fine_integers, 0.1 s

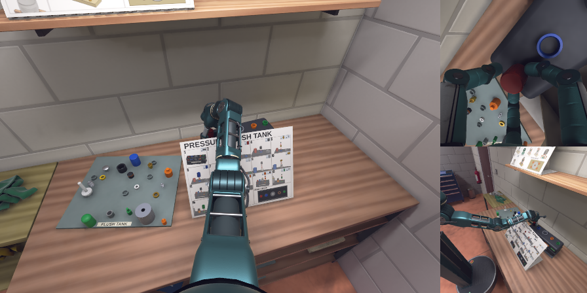R 768 43 169, 29 18 -94, -80 -50 -34, 36, tips 0 -27 153, 23 13 152, -23 13 153. Base. Camera 113 -1 726, 71 0 -70, 0 -100 0
76796,4309,16861,-24734,13745,-2403,3642,0,-2659,15273,2275,1313,15206,-2310,1333,15256,0,0,0

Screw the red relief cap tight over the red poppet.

76681,4298,16872,-24732,13748,-2420,3622,0,-2632,15264,2267,1303,15192,-2265,1310,15177,-2,0,0
